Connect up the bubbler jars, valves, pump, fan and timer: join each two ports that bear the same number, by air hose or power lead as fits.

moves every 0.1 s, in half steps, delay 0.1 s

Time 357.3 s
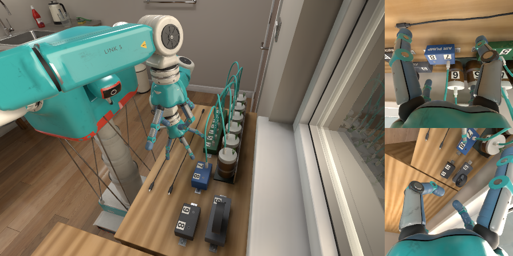C541 R487577338505599490588491453025t500481611i596500609m500519611r404500609e429529298 L492637375533593482466529589126t500571624i587500615m500430624r411500614e487591455

Li508500494r493500494
Li506500496m500499500
Rt500499501m500501501 Li504500497r497500497
Rt500490508i495500504m500510508r505500504
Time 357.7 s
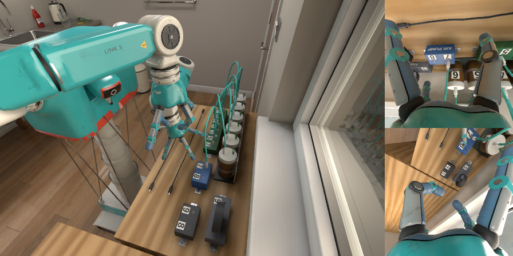C541 R487577338505599490588491453026t500480611i596500609m500520611r404500609e429529298 L492637375533593482466529589126t500573623i596500609m500427623r407500611e487591455

Rt500473513i487500509m500529514r513500509 Lr497500497
Rt500458511i481500512m500544511r519500512 Lr497500497
Rt500460504i482500510m500541504r518500510
Rt500473498m500527498
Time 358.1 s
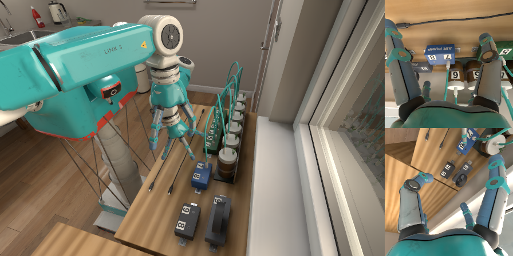C541 R487577338505599490588491453107t500440625i579500620m500560626r421500620e429529298 L492637375533593482466529589126t500573623i596500609m500427623r407500611e487591455

Ri494500503
hold
Rt500499500
R496500501498498500500t500508501i492500501m500494500r508500501 L497498505t500493500m500507500
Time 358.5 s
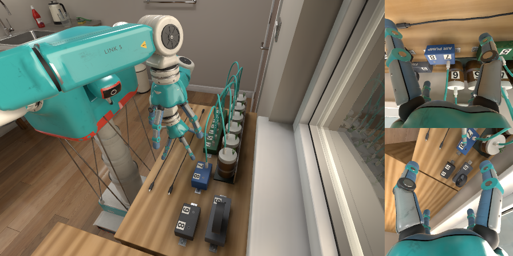C541 R487577338505599490588491453126t500427623i573500623m500572623r427500623e429529298 L492637375533593482466529589126t500573623i596500609m500427623r407500611e487591455

R494508501497494497500t500513501i487500501m500488500r513500501 L495498513500496502500t500488500m500512500
R489518502495490495500t500512500i488500500m500489500r512500500 L494498527499490504500t500488500m500511500
R485532505494484492500t500508499i490500499m500490499r510500499 L492498545500482508500t500491500m500510499
R480546506492476490500t500505499i490500499m500489499r510500499 L490500561502476511500t500494500m500510500
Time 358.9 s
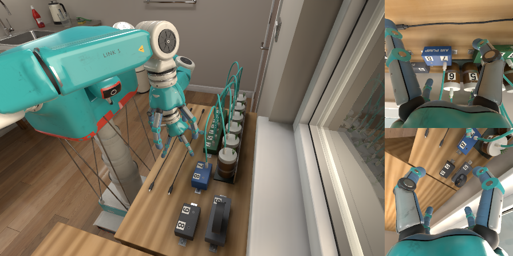C541 R485581339509599486591486460104t500442623i559500623m500559623r441500623e428530297 L491637381531594485459528587104t500559623i596500609m500441624r407500611e488593460

R476560505488470489500t500504500i489500500m500489500r511500500 L489502575501470513500t500495500m500511500
R474566504487468487500t500505500i488500500m500488500r512500500e489518483 L487502583501466515500t500495500m500511500
R472568504487466487500t500506500i495500500m500494500r505500500e489518483 L486502589501466515500t500494500m500511499e509512568
R472566506487466487500t500508500i495500500m500495500r505500500 L486500589501466515500t500493500m500511495e514494573
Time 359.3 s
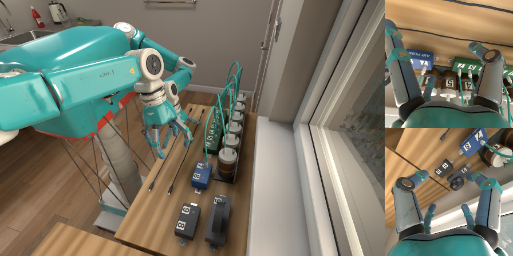C541 R480596339522596481595475484085t500448623i547500623m500546623r453500623e426534293 L488638399524597491437522574084t500552623i596500609m500454623r407500611e489598473

R472568506487466487500t500509500i496500500m500497500r504500500 L486502587500464516500t500492500m500512491e518480574
R472568506487466485500t500499500i495500500m500495500r505500500 L486502587500464516500t500492499m500513489e511484576
R472568504487466485500t500498500i498500500m500498500r502500500 L486502589503466515500t500493496m500511492e509482580
R472568504487466487500t500501500i499500500m500499500r501500500 L486502589503466515500t500491493m500511496e500486580
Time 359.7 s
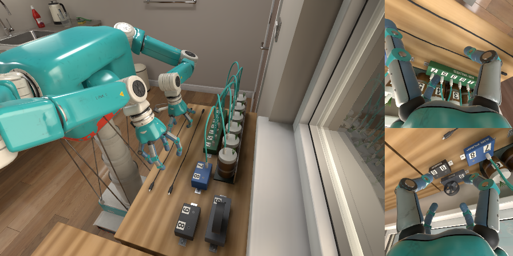C541 R475611340537590479593465511077t500452623i543500623m500542623r457500623e425541290 L485639418514599497418513555059t500542622i596500609m500470612r407500611e492594490

R472568504487466487500t500508499i493500499m500493499r507500499 L486504587500466516500t500489491m500510499e491494586
R472568506487466487500t500505500i501500500m500501500r500500501 L488506581501468515500t500487492m500512500e482504582
R472568506487466487500i501500500m500502500r499500500 L490514570501474513500m500508500
R472566504489466487500 L492526552502480511500t500493497
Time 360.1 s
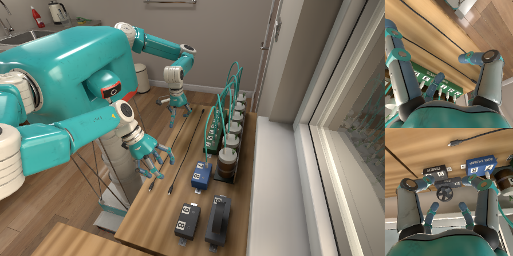C541 R470626342550584481583459538071t500457623i542500623m500541623r459500623e426551289 L483641435504600499406504534032t500528612i596500609m500482612r407500611e489594507

R477558503489470487500 L494538534501486506500t500495499m500504500
R481546502490476490500i501500500r499500500 L496546518500492502500t500495500m500503500
R487532503494484492500 L498546508t500494500
R491518502497490495500 L500538502t500494500
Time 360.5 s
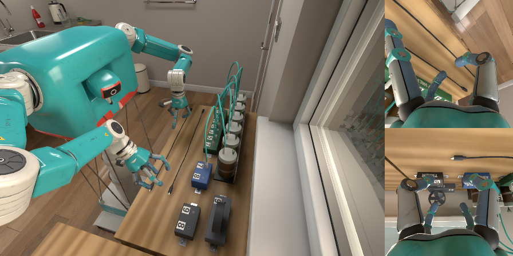C541 R467636342559580485572457554072t500457623i542500623m500543623r458500623e425560287 L482649440501600499404501528023t500522611i596500609m500485612r407500611e485597512

R494506501 L500528500t500495500
L498516500500500500500t500495500
Lt500498498m500504497r497500497
Lt500498500m500500499r498500498
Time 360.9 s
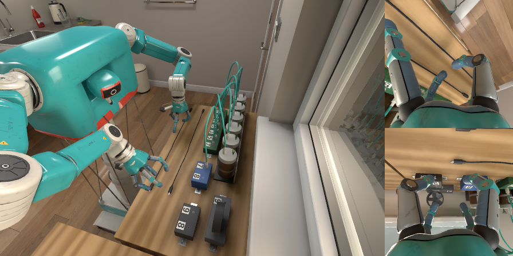C541 R466638342560579486570456556072t500457623i543500623m500543623r457500623e425562287 L482655440501600500404501528015t500515611i596500609m500487611r407500611e483600512

Lm500499500
Lr498500498
L500500500500502500500r496500496
L500508500500504500500
L498518500500506500500
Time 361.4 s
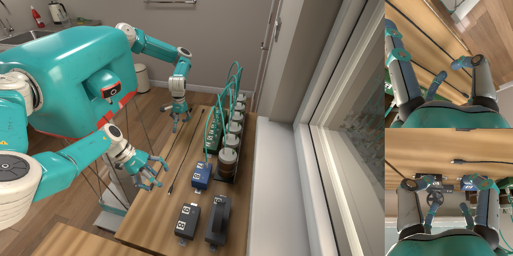C541 R466638342560579486570456556072t500457623i543500623m500543623r457500623e425562287 L482656440501600500404501529015t500514611i596500609m500486611r408500612e483600512

L496530499500512500500
L498536500500514500500
L498536500500512500500
L498530500500510500500
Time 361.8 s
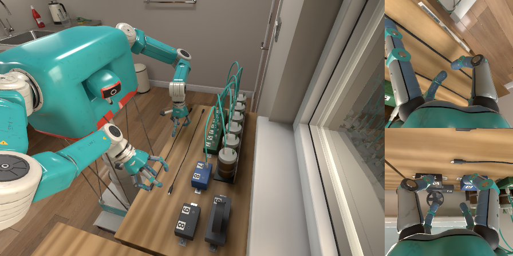C541 R466638342560579486570456556072t500457623i543500623m500543623r457500623e425562287 L482663440500600500407500537015t500514611i596500609m500486611r408500612e482603511

L498524500
L498518500
L500512502
L500506502
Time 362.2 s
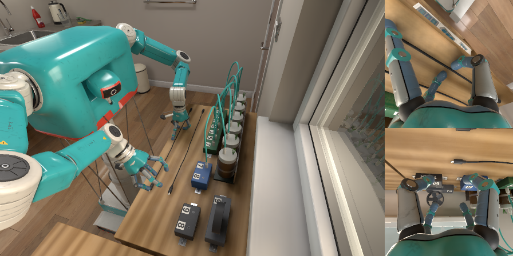C541 R466638342560579486570456556072t500457623i543500623m500543623r457500623e425562287 L482668440500600500408500540014t500514611i596500609m500486611r408500612e481605511

Lr496500496
Lm500500501r495500496
Lt500501501r495500495
hold
Lt500496501m500504501r498500498
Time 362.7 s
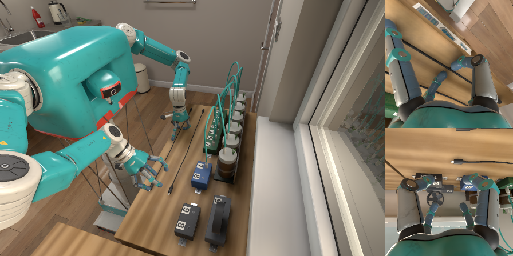C541 R466638342560579486570456556072t500457623i543500623m500543623r457500623e425562287 L482668440501600500408501540014t500514610i596500609m500486610r405500610e481605511

L498504502
Lt500496501m500504501
L498504502t500496501m500504501
Lt500496501m500504501
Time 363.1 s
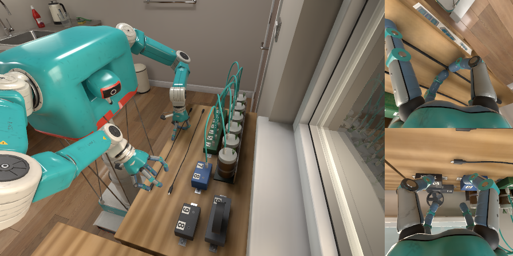C541 R466638342560579486570456556072t500457623i543500623m500543623r457500623e425562287 L482668440501600500408501540003t500508610i596500609m500491610r406500610e481605511

Lt500496501m500504501
Lt500496501m500504501
Lt500498501m500502501
Lt500498498i499500500m500504497r498500498
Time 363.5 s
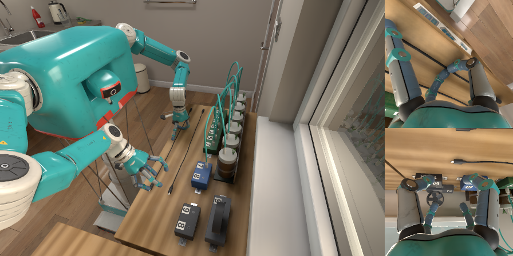C541 R466637342560579486570456556072t500457623i543500623m500543623r457500623e425562287 L482668440501600500408501540000t500505611i596500609m500493612r406500610e481605511

Lt500495496i497500502m500509494r501500501
Lt500493494i495500505m500512491r504500503
Li494500505m500511492r505500504
Li494500505r506500505
hold
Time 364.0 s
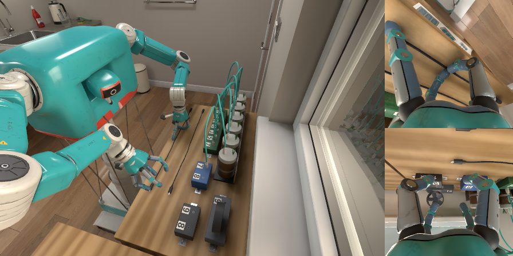C541 R466638342560579486570456556072t500457623i543500623m500543623r457500623e425562287 L482668440501600499408501540000t500506611i593500612m500493611r407500612e481605511

Li493500505
L500504502r507500505
L500498502
L498490502i495500504
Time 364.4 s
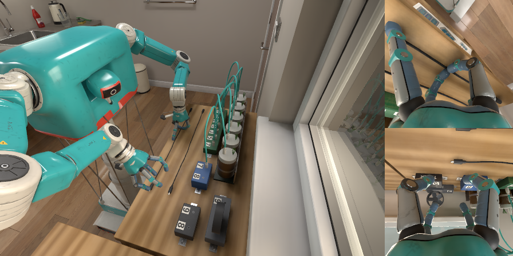C541 R466638342560579486570456556072t500457623i543500623m500543623r457500623e425562287 L482668440501600500408501540000t500506611i592500612m500493611r409500613e481605511

L498482502i495500504
L498470502i494500504
L500464502i496500503
L500468500
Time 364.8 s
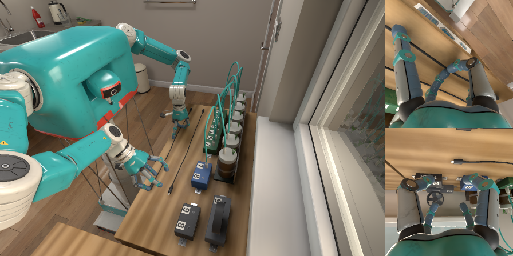C541 R466638342560579486570456556072t500457623i543500623m500543623r457500623e425562287 L482663440500600500408500540000t500505611i585500617m500493611r417500619e482603512

L500478500i498500501
Li499500500
hold
Li498500501
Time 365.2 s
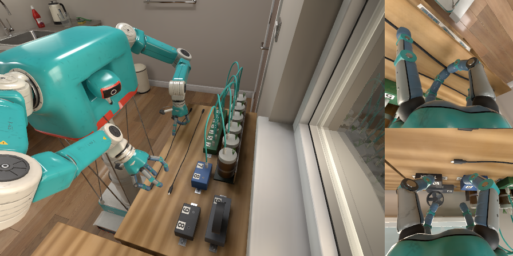C541 R466638342560579486570456556072t500457623i543500623m500543623r457500623e425562287 L482660440500600500408500540000t500505611i583500618m500493611r418500619e483602512

Li495500503
hold
hold
hold
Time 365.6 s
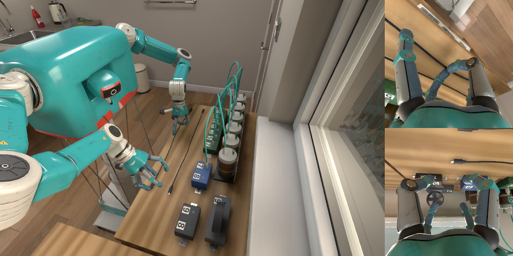C541 R466638342560579486570456556072t500457623i543500623m500543623r457500623e425562287 L482660440500600500408500540000t500505611i579500621m500493611r418500619e483602512

hold
hold
hold
hold
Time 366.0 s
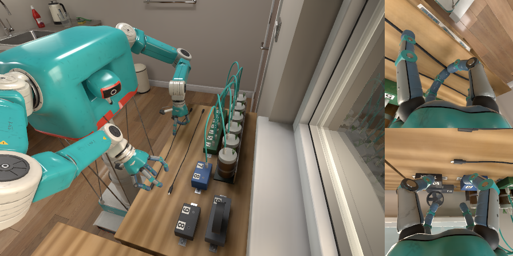C541 R466638342560579486570456556072t500457623i543500623m500543623r457500623e425562287 L482660440500600500408500540000t500505611i578500621m500493611r418500619e483602512

hold
hold
hold
L498490500
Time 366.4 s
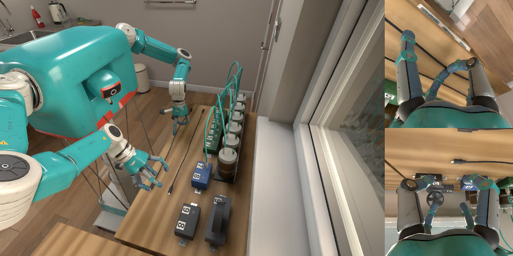C541 R466638342560579486570456556072t500457623i543500623m500543623r457500623e425562287 L482660440500600500408500540000t500505611i578500621m500493611r418500619e483602512

L498480500
L500472502
L500464502
L498452502
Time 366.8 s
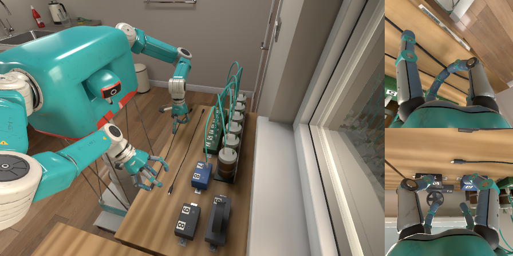C541 R466638342560579486570456556072t500457623i543500623m500543623r457500623e425562287 L482656440500600500408500540000t500505611i578500621m500493611r418500619e484599512

L498444500e516470500
L500434500
L500424500
L498412502
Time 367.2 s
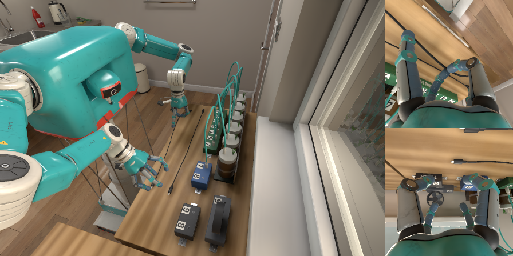C541 R466638342560579486570456556072t500457623i543500623m500543623r457500623e425562287 L482643440501600500408501540000t500505611i578500621m500493611r418500619e488592511

L498404502e526438494
L500398502e530418494
L500394500e526408492
L499394496e521408488
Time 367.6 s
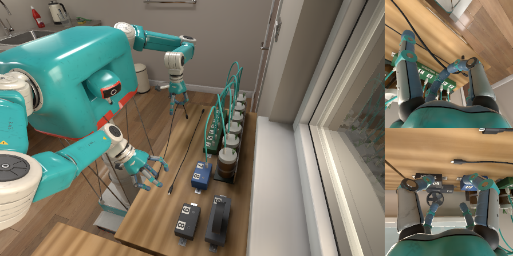C541 R466638342560579486570456556072t500457623i543500623m500543623r457500623e425563287 L482623440501600500408501539000t500505611i578500621m500493611r418500619e493576510

L498396491500496500500e516406485
L498402483500494500500e513412480
L500406473500492500500e511422468
L500412465502490500500e507422459
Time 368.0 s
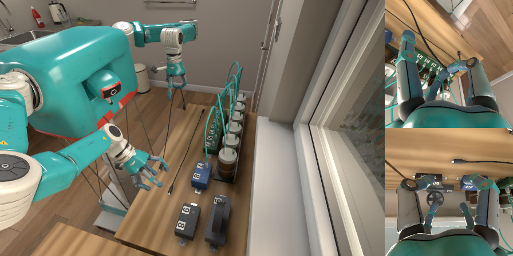C541 R466638342560579486570456556072t500457623i543500623m500543623r457500623e425562287 L482601437501600499407501537000t500505611i578500621m500493611r417500619e496558506

L499414457500486500500e504426454
L499420449500484500500e502436445
L499426440500482500500e497430442
L501432431500478500500e493432433
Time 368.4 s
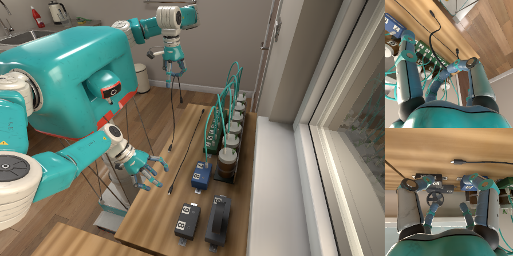C541 R466638342560579486570456556072t500457623i543500623m500543623r457500623e425562287 L482584427500600500404500527000t500505611i578500621m500493611r417500619e497542494

L501434422500476498500
R499496506 L500436416500474498500
R499496512 L501440414500474500500m500511492e478448417
R500494527 L500444416498474500500e468440423
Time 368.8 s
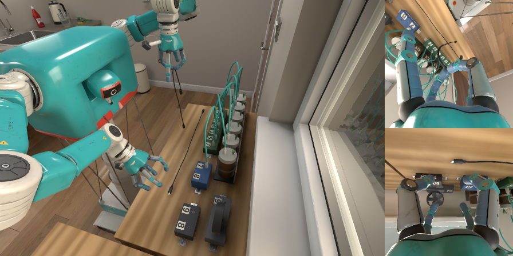C541 R466637343560579486570456556072t500457623i543500623m500543623r457500623e426563288 L483570410500600500400500509000t500505611i578500621m500493611r417500619e493530477

R501492541 L502446420498474498500
R499490559 L500450426500476498500
R498488573e563520559 L501456433500480498500
R492484580e565520568 L501462443498482498500
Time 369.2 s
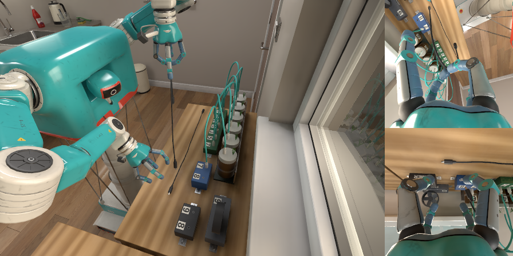C541 R466636353560579486570456556072t500457623i543500623m500543623r457500623e436567297 L483559393501600501401501490000t500505611i578500621m500493611r417500619e486522460

R490480582e560518571 L500466453498484500500
R490482574 L498470463498488500500
R495486560 L499476469500490500500
R496490544 L499482477500492498500
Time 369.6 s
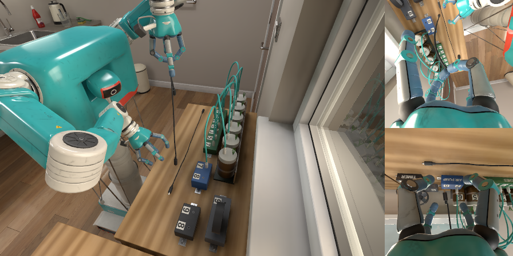C541 R465633369560579486570457557072t500457623i543500623m500543623r457500623e447570311 L484553383501600500402501479000t500505611i578500621m500493611r417500619e480519451

R498492528 L498488483
R499494514 L498492491498498500500
R499498506502500500500
hold
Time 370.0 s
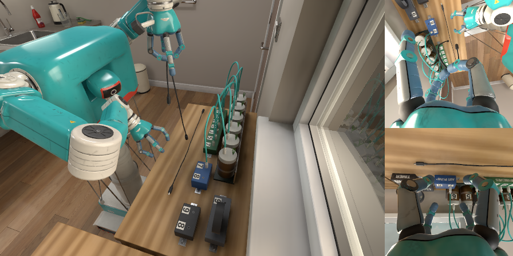C541 R465632374560578486570456557072t500457623i543500623m500543623r457500623e449572314 L484551380501600500403501476000t500505611i578500621m500493611r417500619e478519448

R498498500 L498498502
hold
hold
hold
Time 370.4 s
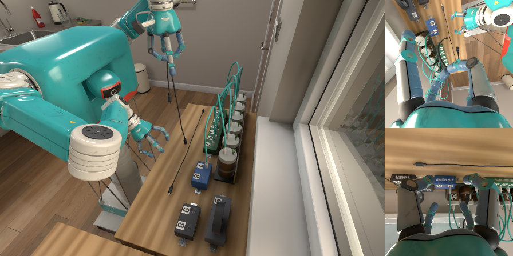C541 R465632374560579486570456556072t500457623i543500623m500543623r457500623e449572314 L484551380501600500403501476000t500505611i578500621m500493611r417500619e478519448

hold
hold
hold
hold
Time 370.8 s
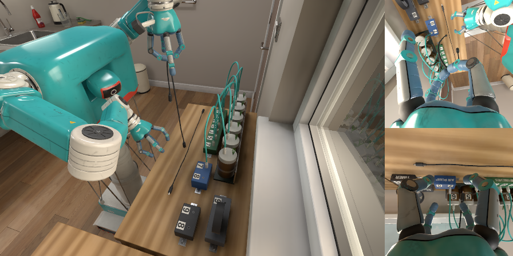C541 R465632374560579486570456556072t500457623i543500623m500543623r457500623e449572314 L484551380501600500403501476000t500505611i578500621m500493611r417500619e478519448

hold
hold
hold
hold
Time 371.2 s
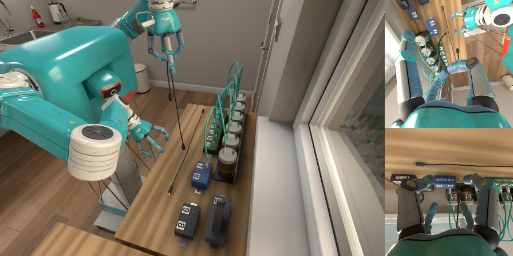C541 R465632374560579486570456556072t500457623i543500623m500543623r457500623e449572314 L484551380501600500403501476000t500505611i578500621m500493611r417500619e478519449

hold
hold
hold
hold
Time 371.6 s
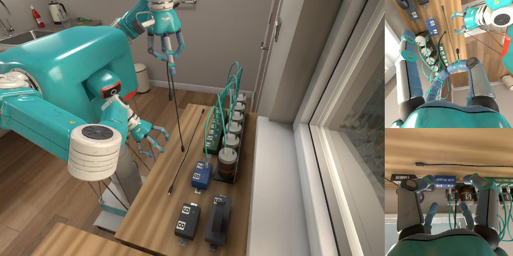C541 R465632374560579486570456556072t500457623i543500623m500543623r457500623e449572314 L484551380501600500403501476000t500505611i578500621m500493611r417500619e478519448

hold
hold
hold
hold
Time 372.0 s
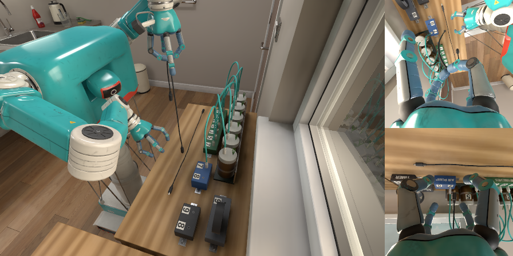C541 R465632374560579486570456556072t500457623i543500623m500543623r457500623e449572314 L484551380501600500403501476000t500505611i578500621m500493611r417500619e478519448

hold
hold
hold
hold
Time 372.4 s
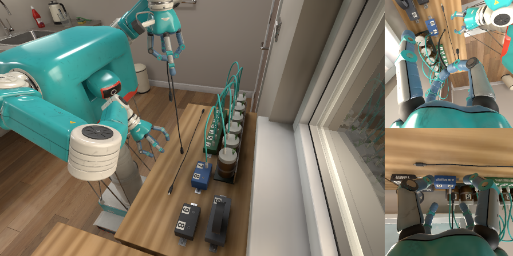C541 R465632374560579486570456556072t500457623i543500623m500543623r457500623e449572314 L484551380501600500403501476000t500505611i578500621m500493611r417500619e478519448

hold
hold
hold
hold
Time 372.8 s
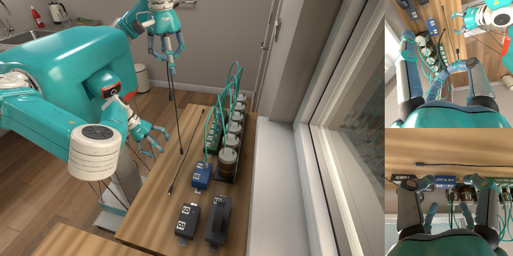C541 R465632374560579486570456556072t500457623i543500623m500543623r457500623e449572314 L484551380501600500403501476000t500505611i578500621m500493611r417500619e478519448

hold
hold
hold
hold
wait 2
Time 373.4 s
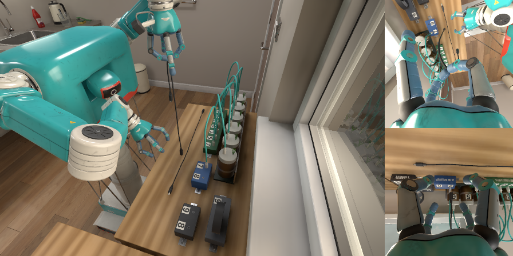C541 R465632374560579486570456556072t500457623i543500623m500543623r457500623e449572314 L484551380501600500403501476000t500505611i578500621m500493611r417500619e478519448

R506498499t500508500i492500500m500492500r508500500
R516498500500500502500t500512500i488500500m500488500r512500500
R529496498501500504500t500512500i488500500m500488500r512500500
R539496499503500507500t500503500i497500500m500497500r503500500e497480487
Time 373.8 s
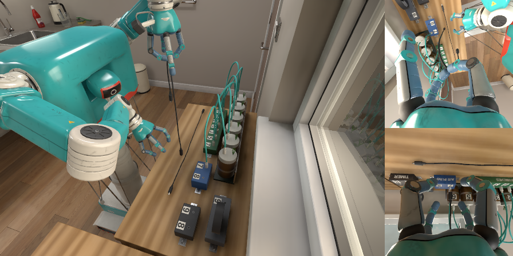C541 R468632374559580487571457556052t500468623i533500623m500533623r467500623e448570313 L484551380501600500403501476000t500505611i578500621m500493611r417500619e478519448

R546498498503500505500t500505498i493500498m500493498r508500498e497482487
R546502496503500505500t500504500i497500500m500497500r504500500e496486489
R544506494i496500500m500496500r504500500
R543508491t500500501i499500500m500499500r501500500
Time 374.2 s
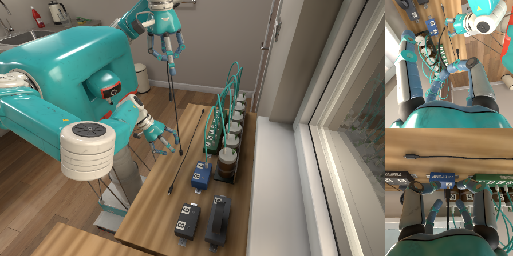C541 R478633373556582488572459555043t500472623i529500623m500529623r472500623e448567311 L484551380501600500403501476000t500505611i578500621m500493611r417500619e478519448

R541508491t500505498i491500498m500491498r509500498
R537508492t500502500i498500500m500499500r502500500
R526506494t500506498i493500498m500494498r507500498
R515504495t500498501i503500501m500503501r497500501
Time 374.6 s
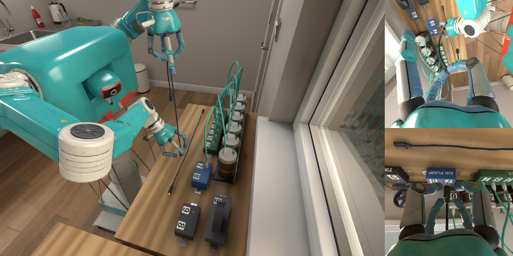C541 R486636371556582488573459555035t500476622i524500622m500524622r477500622e447568311 L484551380501600500403501476000t500505611i578500621m500493611r417500619e478519448

R507500497
Rm500503502
Ri502500501
hold
Rt500504500i497500500m500496500r503500500
R494496501t500505500i495500500m500495500r504500500
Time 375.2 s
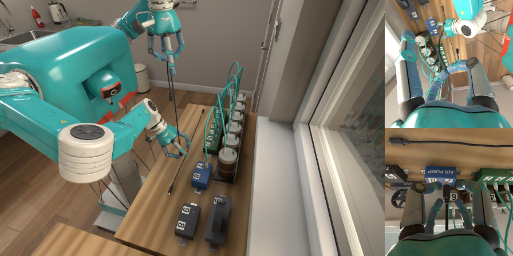C541 R487636371556582488572459555040t500473623i527500623m500527623r474500623e447568311 L484551380501600500403501476000t500505611i578500621m500493611r417500619e478519448

R490496500t500505500i495500500m500495500r504500500
R488496497t500505500i495500500m500495500r504500500
R490496498t500505500i495500500m500495500r504500500
R494496499t500505500i495500500m500495500r504500500
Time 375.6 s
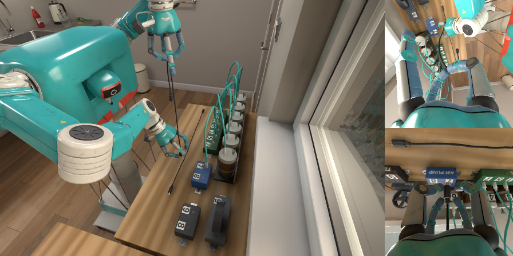C541 R486636371556582488572459555027t500480623i521500623m500521623r479500623e447568310 L484551380501600500403501476000t500505611i578500621m500493611r417500619e478519448

Rt500505500i495500500m500494500r505500500
Rt500505500i495500500m500494500r505500500
Rt500505500i495500500m500494500r505500500
Rt500505500i495500500m500494500r505500500
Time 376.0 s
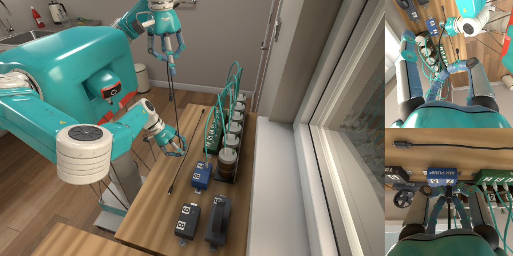C541 R485636370556582488572459555015t500486623i516500623m500515624r484500623e447568310 L484551380501600500403501476000t500505611i578500621m500493611r417500619e478519448

Rt500505500i495500500m500494499r505500500
Rt500500499i494500500m500499499r505500500
Rt500502499i498500499m500497498r502500499
Rt500511494i487500492m500484492r512500493
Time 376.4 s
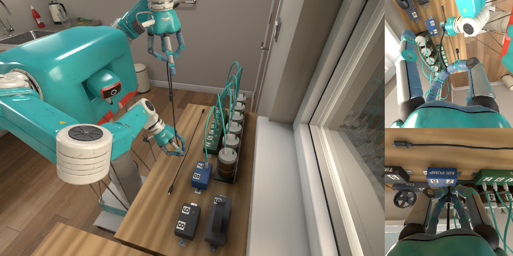C541 R485636370556582488572459555011t500488624i512500625m500513624r488500624e447568310 L484551380501600500403501476000t500505611i578500621m500493611r417500619e478519448

Rt500519489i476500483m500474483r523500484
Rt500523485i470500477m500468476r529500478
hold
hold
